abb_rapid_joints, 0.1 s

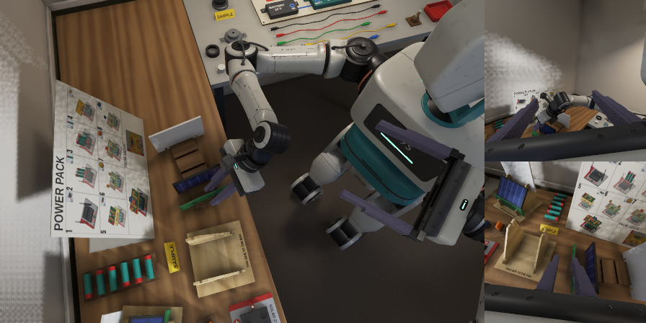R joints 86 41 -71 111 -122 99 75, 558 -200 153, 57 -13 -81, -22 -98 0, 30. L joints 69 36 -21 140 78 -61 -135, 339 -10 438, 37 -93 -2, -90 -37 23, 128. Torso joints 314. Base. Camera 630 16 895, -24 -31 -92, -80 59 1
T_ROB_R: MoveAbsJ [86.0,41.0,-70.9,111.4,-122.5,99.3,74.6], vmax, fine, tool0;
T_ROB_R: g_MoveTo 30.0;
T_ROB_L: MoveAbsJ [69.3,36.2,-21.2,139.7,78.5,-60.7,-135.3], vmax, fine, tool0;
T_ROB_L: g_MoveTo 128.0;
Set_torso [314.4];
Set_base [0.0,0.0,0.0];

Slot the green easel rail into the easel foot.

T_ROB_R: MoveAbsJ [84.5,47.8,-69.7,115.8,-121.1,97.3,71.2], vmax, fine, tool0;
T_ROB_L: MoveAbsJ [69.0,36.4,-21.1,139.8,78.4,-60.6,-135.4], vmax, fine, tool0;
